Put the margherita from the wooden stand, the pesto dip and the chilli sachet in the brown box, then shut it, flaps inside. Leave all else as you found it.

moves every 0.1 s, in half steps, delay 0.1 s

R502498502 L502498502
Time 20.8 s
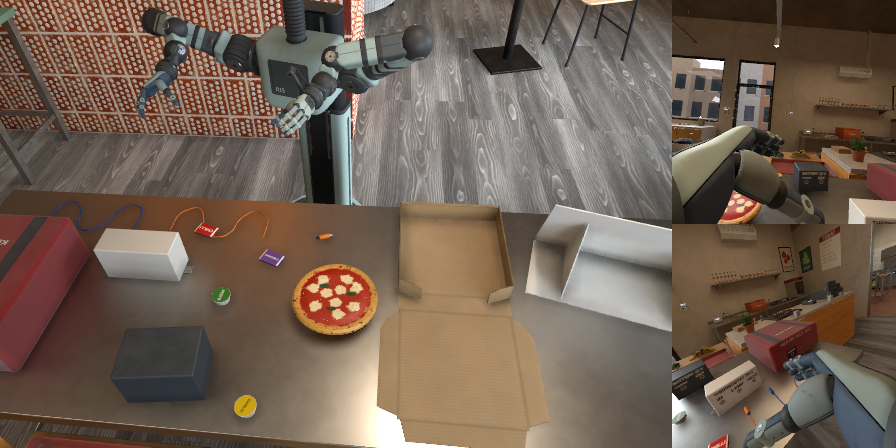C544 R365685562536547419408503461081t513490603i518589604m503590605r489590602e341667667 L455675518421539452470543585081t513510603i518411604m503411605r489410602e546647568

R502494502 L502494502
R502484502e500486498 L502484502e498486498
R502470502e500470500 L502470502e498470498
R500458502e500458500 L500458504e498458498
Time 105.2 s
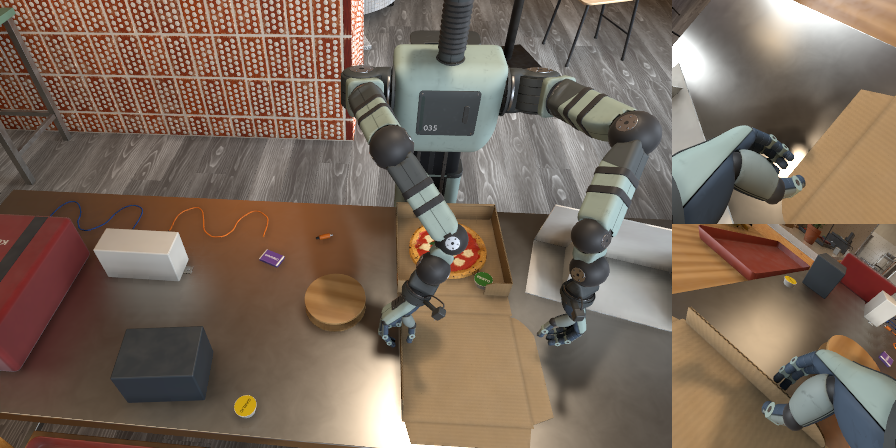C544 R526745404519595473402520502025t513521604i520558605m506558605r492534556e521651460 L606739400436577498423437512020t513477604i518444605m503444605r489444602e639643455

hold
hold
R496500502
R492502502 L496498504
hold
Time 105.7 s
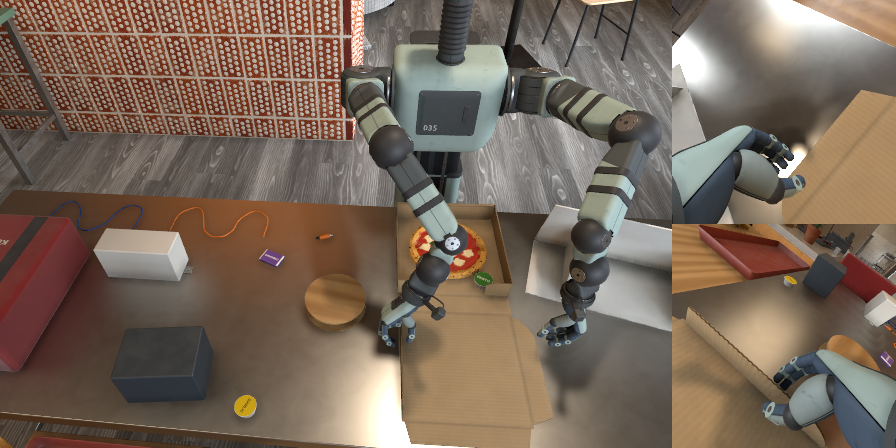C544 R525745404519595473402520502025t513521604i520558605m506558605r492534556e521651460 L606739400437577498423437512020t513477604i518444605m503444605r489444602e638643455

R496500504 L496498502
hold
hold
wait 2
Rt500499500m500499499 L498502502
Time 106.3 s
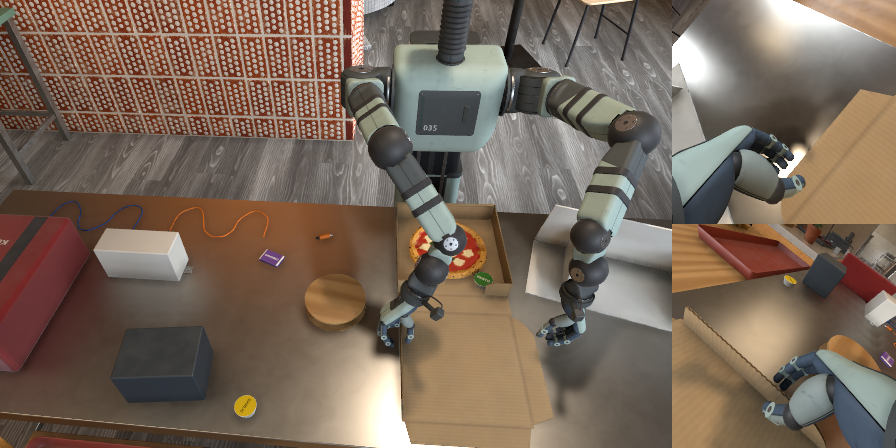C544 R525745404519595473402520502025t513521604i520558605m506558605r492534556e520651460 L606739400437577498423437512020t513477604i518444605m503444605r489444602e638643455

Rt500503500i500497500m500495499 L500506502502498500500
R500498502i500496500m500495500 L500512502
R500500500t500504500i500496500 L500516502
R500500500t500504500i500496500m500496500 L500520504
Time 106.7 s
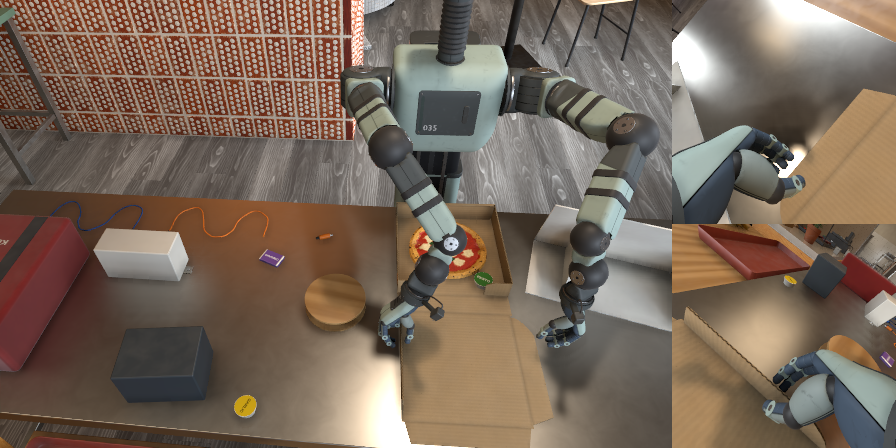C544 R525745404519595473402520502019t513523604i520555605m506554605r492534556e520651460 L606741400437577498423437511020t513477604i518444605m503444605r489444602e638644454

Ri500496500m500495500 L502520502
R500498502t500503500i500496500m500495500 L502520502
Rt500503500i500495500m500495500 L500518502
Rt500503500i500495500m500495500 L500510502
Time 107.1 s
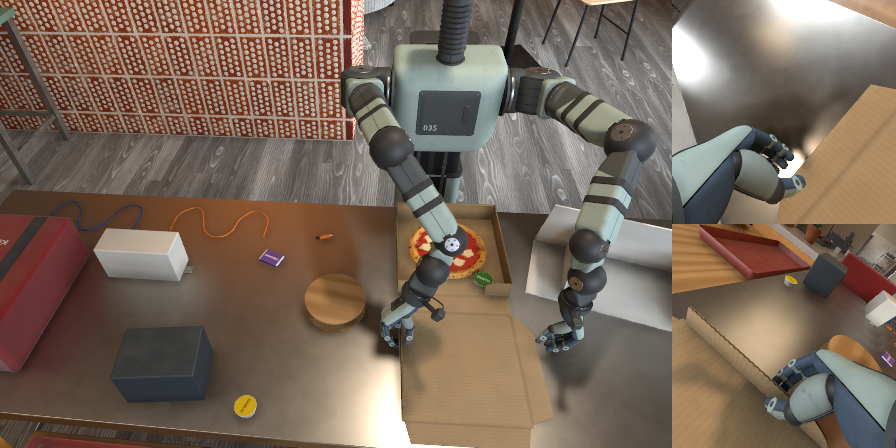C544 R526745403519595473402520502010t513526604i520550605m506549605r492534556e521651460 L607745400437577498423437511020t513477604i518444605m503444605r489444602e637647453

R498498502t500503500i500495500m500495500 L500504502
Rt500504500i500495500m500495500 L498500502
Ri499495500m500499500 L498500502
Rt500504500
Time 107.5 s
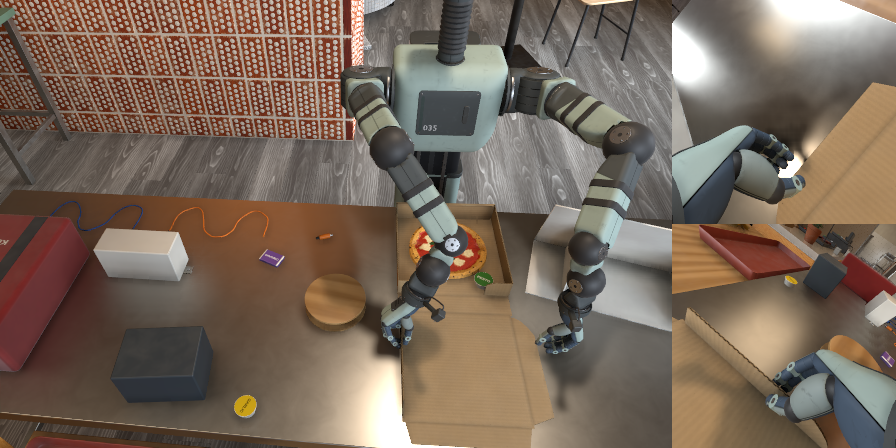C544 R526745403519595473402520502002t513530604i521545606m506544606r492534556e521651460 L607746400437577498423437511020t513477604i518444605m503444605r489444602e637649453

Rt500503499i499498499m499497498r500500499
Rt501509497i499496498m499493497r500500498
Rt501515494i498493496m499490495r500500497
R498500502t502516494
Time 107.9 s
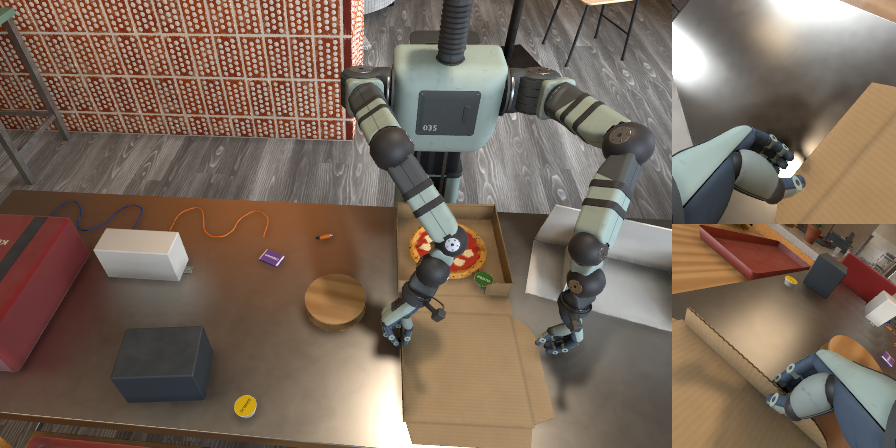C544 R526745403519595473402520502000t513531604i520543605m505543605r492534554e521651460 L607747399437577498423437511020t513477604i518444605m503444605r489444602e637649453

Rt501516494i498492497r500500498
Rr500500498
Rr500500498
R498496502r500500498
R498490504
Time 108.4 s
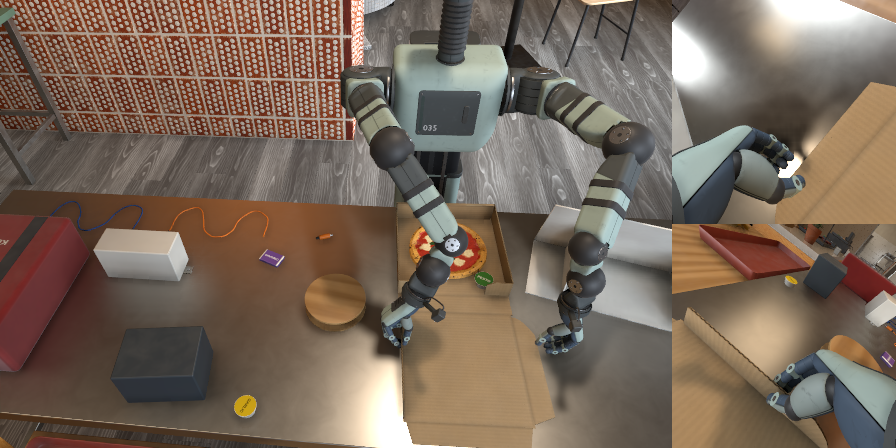C544 R526745403519595473402520502000t513532604i520543605m506542605r492534552e521652460 L607746400437577498423437511020t513477604i518444605m503444605r489444602e637649453

R498480504r500500498
R498470504
R498464502
R498464502i498493497m499492496r500501498
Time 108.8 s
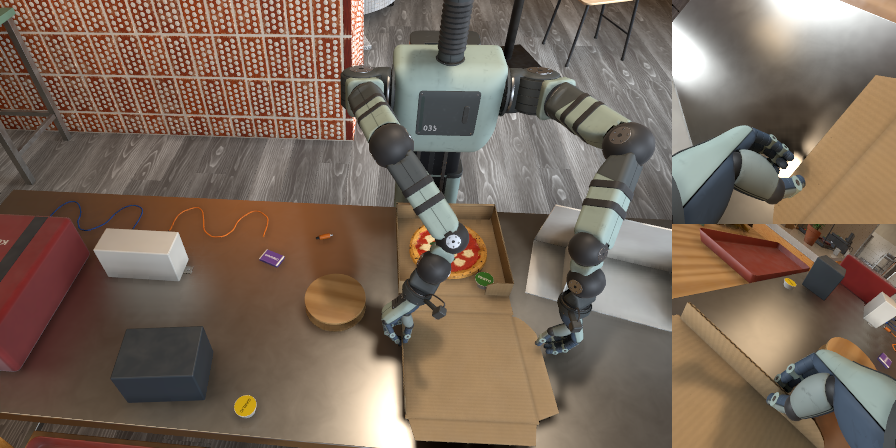C544 R526742403519595473402520502000t513531604i520542605m506542605r492534550e520649460 L607747399437577498423437511020t513477604i518444605m503444605r489444602e637649453

R496474504 L492498504
R496484502 L484498503
L476498503
Rr500501499 L472498505
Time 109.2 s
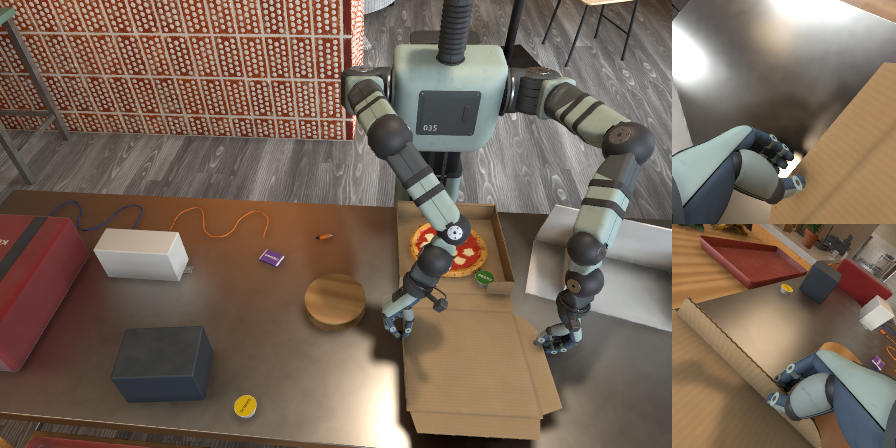C544 R526737403519595473402520502000t513531604i520542605m507542605r492535548e520645461 L606746400437577498423437511020t513477604i518444605m503444605r489444602e636649453

L470498506
R498500504 L470498506
R498506504 L476498505
R498516504 L484498505
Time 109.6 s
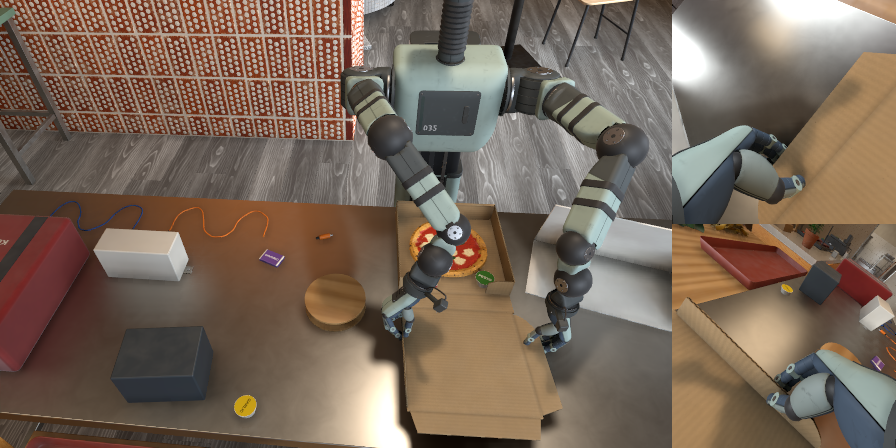C544 R526737403519595473402520502000t513531604i520542605m507542605r492536547e520645461 L600746400437577498423437511020t513477604i518444605m503444605r489444602e633649452

R500520504t502516493i498494497 L490498503
R500520504
R500514504 Li500502500
hold
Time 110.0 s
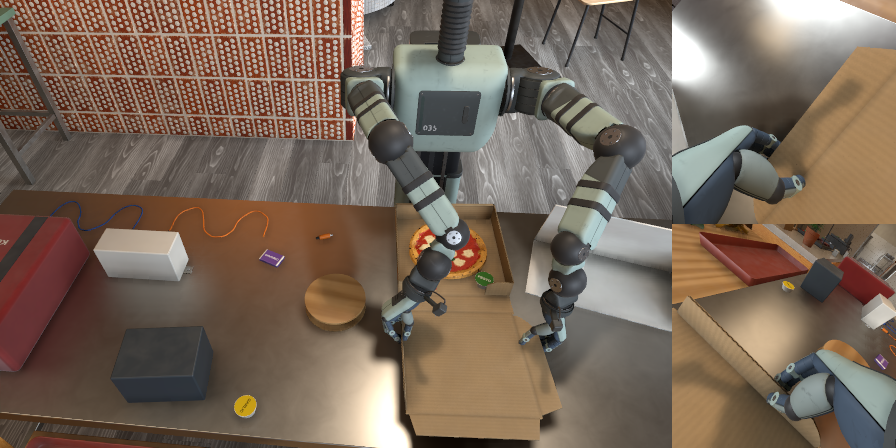C544 R526741403519595473402520502000t513532604i521543605m507543605r492536547e520648460 L598747400437577498423437511021t513477604i518443605m503444605r489444602e632649452

Li500503500
Rm497491495
Li500504500
R498500504t501509497i498496498m498494497
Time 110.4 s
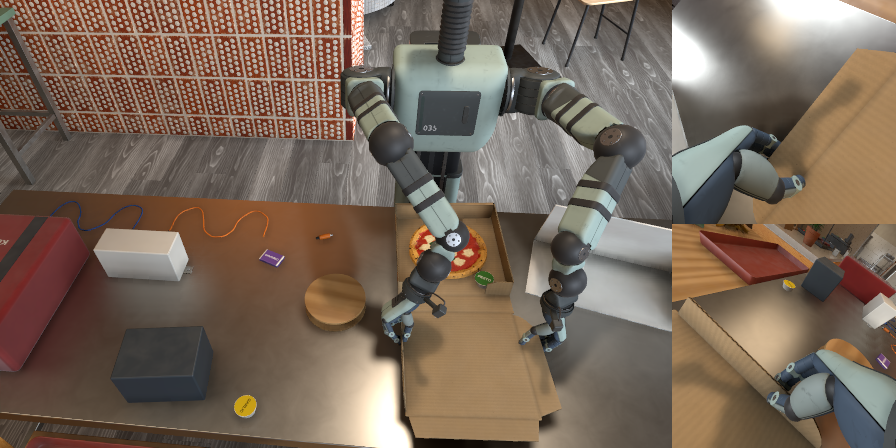C544 R526742403519595473402520502000t513532604i521543605m507543605r492536547e520648460 L598747400437577498423437511021t513477604i518443606m503444605r489444602e632649452

Rt500501500i500499500m501498500 Li500504499
Rt500499500i500501500m502500500
Rm502501500
Rt500499499i500501499
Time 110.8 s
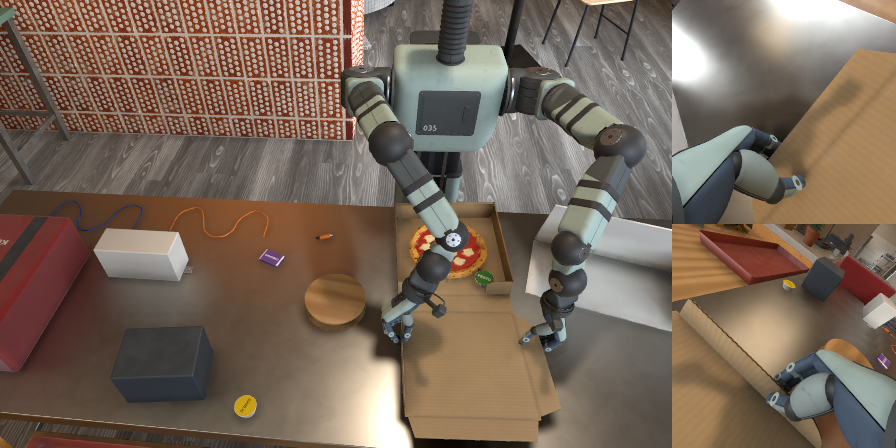C544 R526742403519595473402520502000t513531604i521544606m507544606r492536547e520649460 L598746400437577498423437511020t513477604i518445605m503444605r489444602e632649452

Ri500501500m500501499
Rt500496500i500504500m500504499
Rt500492501i500510500m500510499r500499503
Rt500492501i499510500m499514499r500498505 L498498504
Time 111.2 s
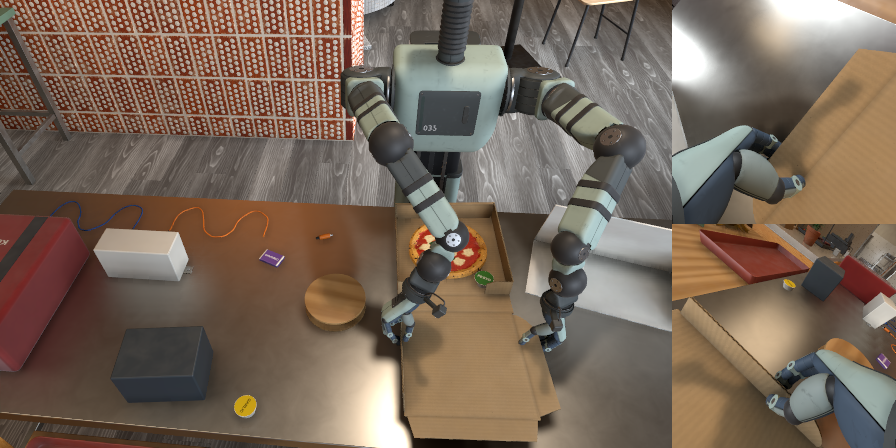C544 R526742403519595473402520502006t513529603i521547605m508547605r492536547e520649460 L598746400436577498423437511019t513477604i518445605m503444605r489444602e632649452

Ri499507500m499508500r500498507
Rt500498500m498503500
Rt500501500r500500504 Li499501500
R498496502t500501500m499499500
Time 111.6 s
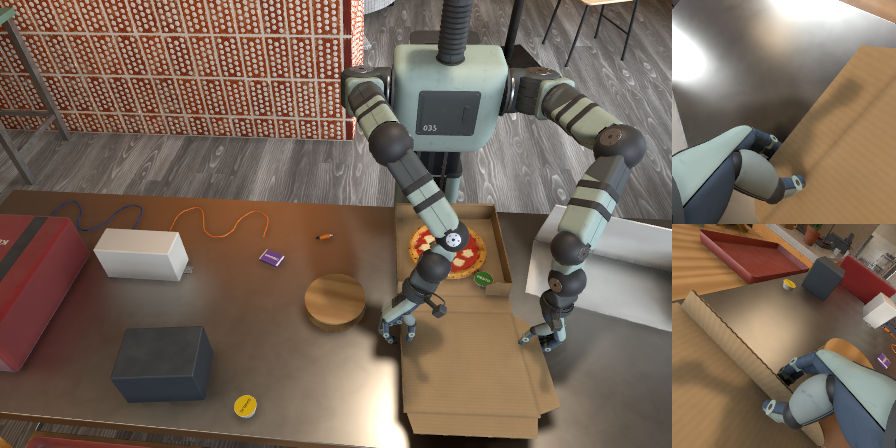C544 R526742403519595473402520502021t513522604i520556605m506557605r492533554e520649460 L598747400437577498423437511019t513477604i518445605m503444605r489444602e632649452

R498490502500498496500r500500502 Li499500500
R496478502499496488500r500500501
R494462502499494478500
R498452502497492472500 Li501501500
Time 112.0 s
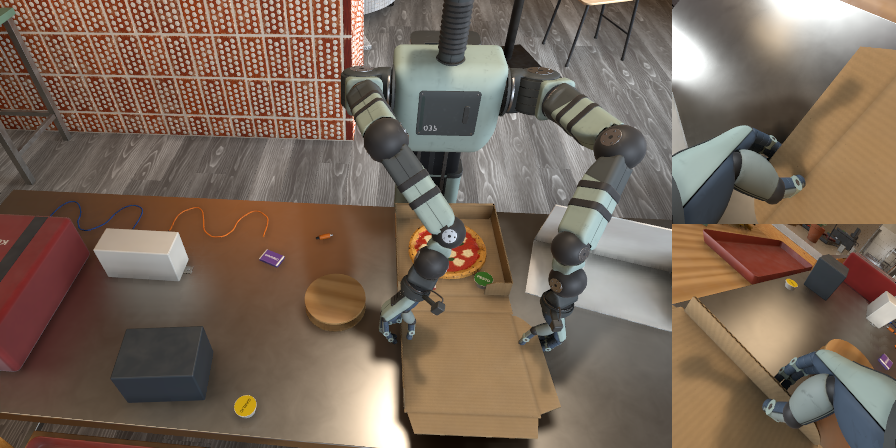C544 R526738403527593474404528500020t513523604i520556605m506556605r492534556e514643460 L598747400436577498423437511020t513477604i517445605m503444605r489444602e632649452

R514452503498492468500
R536460504500492468500
R566476505502492470500
R590494505502492470500m500498500
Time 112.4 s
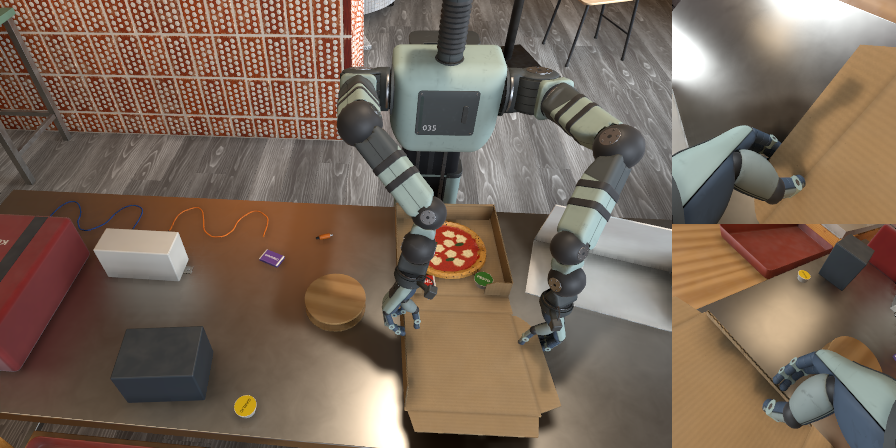C544 R531730403545585475411546495021t513523604i520556605m506558605r492534556e505637462 L598746400437577498423437511020t513477604i518444606m503444605r489444602e632649452

R596516505503494474500
R593530507503494476500
R585544510503496478500
R573550508501496482500
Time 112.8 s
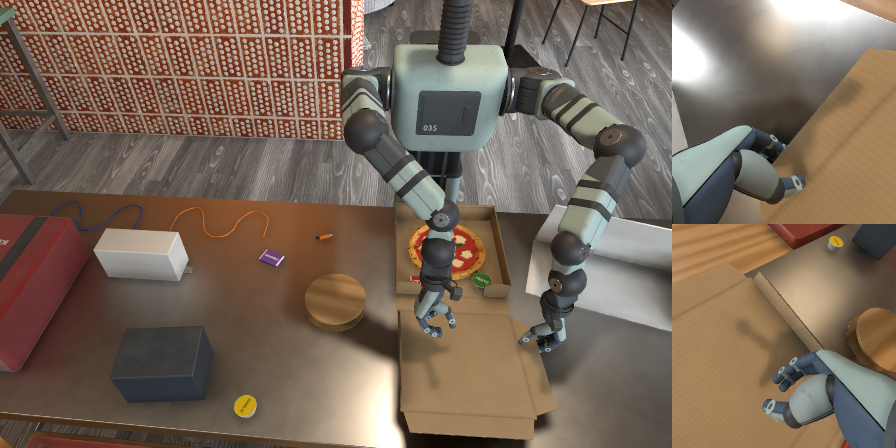C544 R552734404561576479421561492020t513523604i520556605m506555605r492534556e508641460 L598747400437577498423437511020t513477604i518445606m503444605r489444602e632649452

R550550507499496486500
R528544507500498492500
R510540503
R500536504 Li499501499
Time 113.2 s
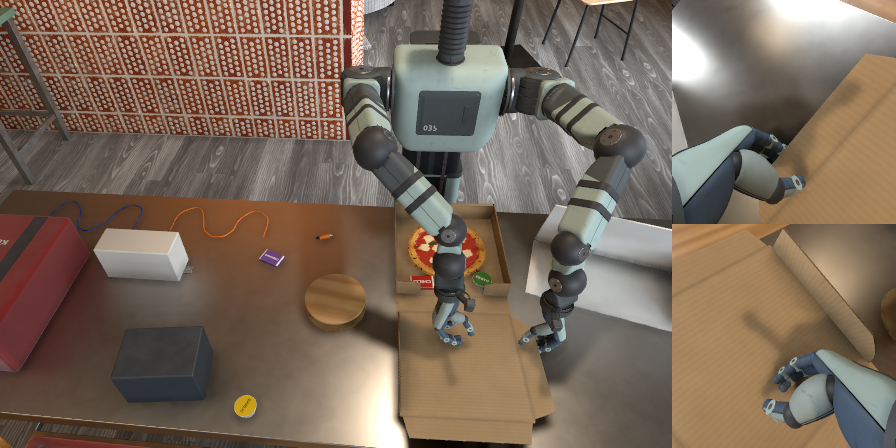C544 R562744404568571480427568491019t513523604i520556605m506553605r492534556e513652459 L598747400437577498423437511020t513477604i518443606m503444605r489444602e632649452

R496528504m500503501
R500524504 Li499505499
R502518506m500510503 Li500506499
Rm500513505 Li500507499m500502499
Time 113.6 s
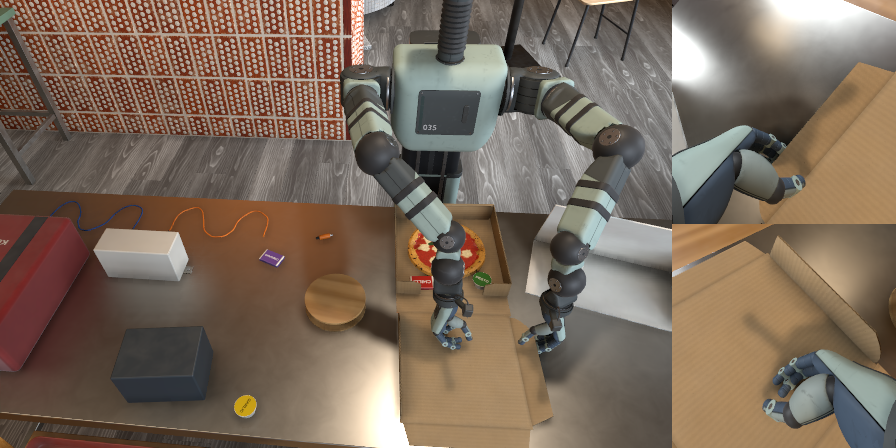C544 R561747404567571480426567491014t513523604i520554605m505546602r492534556e513654459 L598747400437577498423437511023t513477604i517440606m503443606r489442603e632649452

Rm500516505 Li500508498r500503499
Ri501503501m500518506 Lm500503499
Rm500520506 L498494500i500509498
Rm500521506 L494490498i500509498r501503499
